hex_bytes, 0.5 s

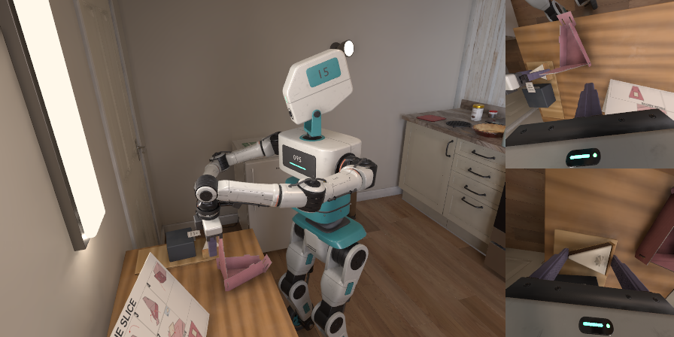R -228 807 1143, 2 100 -8, 26 -8 -96, 103. L -167 634 851, -6 98 20, 30 21 -93, 0. Base. Camera 846, -2 38 92, 100 6 0

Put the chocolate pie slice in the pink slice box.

7FB81F68B800800800394800800800800800800FF9800800800
